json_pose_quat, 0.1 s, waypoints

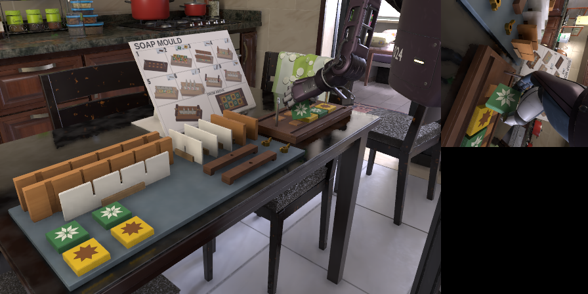R 158 -520 851, -3 -77 -64, 98 8 -15, 49, tips 13 9 104, 18 71 105, 4 71 106, -10 65 102, -23 66 92. Base. Camera 349 471 1166, 4 -91 -42, -100 -4 -1
{"arm": {"position": [0.158, -0.520, 0.851], "rotation": [0.261, 0.588, 0.689, -0.335], "gripper": 0.049, "thumb": [0.013, 0.009, 0.104], "index": [0.018, 0.071, 0.105], "middle": [0.004, 0.071, 0.106], "ring": [-0.010, 0.065, 0.102], "little": [-0.023, 0.066, 0.092]}, "base": [0.000, 0.000, 0.000]}

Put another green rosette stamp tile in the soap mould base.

{"arm": {"position": [0.158, -0.522, 0.851], "rotation": [0.222, 0.639, 0.662, -0.323], "gripper": 0.035, "thumb": [0.014, 0.023, 0.103], "index": [0.017, 0.061, 0.104], "middle": [0.004, 0.067, 0.105]}}
